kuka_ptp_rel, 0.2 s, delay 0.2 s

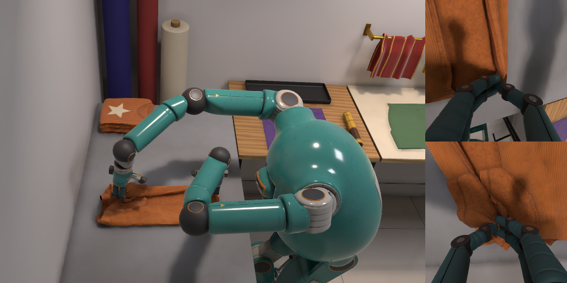R joints 118 28 -98 53 100 -78 -27, 642 -63 40, 9 -15 -99, 24 96 -12, 0, tips 0 -5 144, 12 6 147, -12 5 147. L joints 107 31 -81 120 -106 66 25, 320 -112 33, 1 -34 -94, 0 -94 34, 0, tips 0 6 144, 12 -1 146, -12 -5 146. Torso joints 407. Base. Camera 484 1099 1290, -9 -76 -65, -100 5 9

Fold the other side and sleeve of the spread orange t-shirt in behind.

R: PTP_REL {A1 0.21, A2 -1.24, A3 -0.06, A4 -1.88, A5 0.22, A6 -1.33, A7 -1.04}
L: PTP_REL {A1 0.06, A2 0.39, A3 0.16, A4 0.34, A5 0.20, A6 0.06, A7 -0.06}
